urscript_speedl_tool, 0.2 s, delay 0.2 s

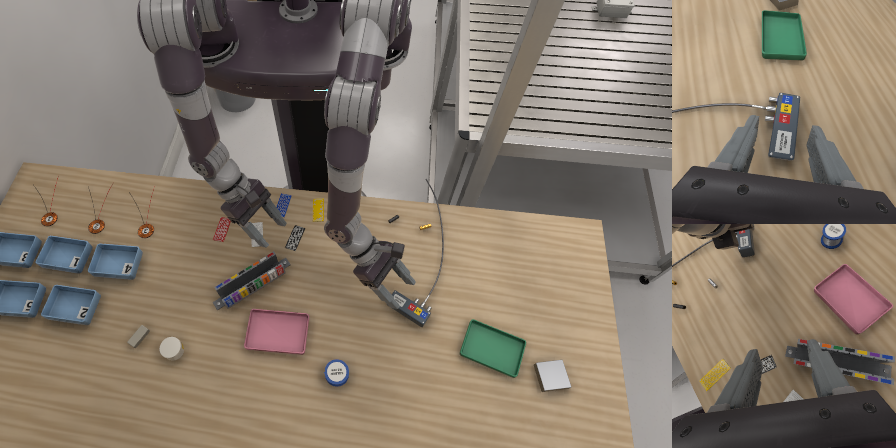R -171 986 525, 47 82 -33, -57 0 -82, 55. L 122 1060 406, 58 71 -40, -58 1 -82, 58. Camera 1130, -2 88 48, 100 2 0

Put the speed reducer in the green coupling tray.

speedl(in_tool([0.000, 0.000, 0.000, 0.00, 0.00, 0.00]), a=5) # right
rq_move(107) # right
speedl(in_tool([-0.023, 0.010, 0.020, 0.00, 0.00, 0.00]), a=5) # left
rq_move(97) # left
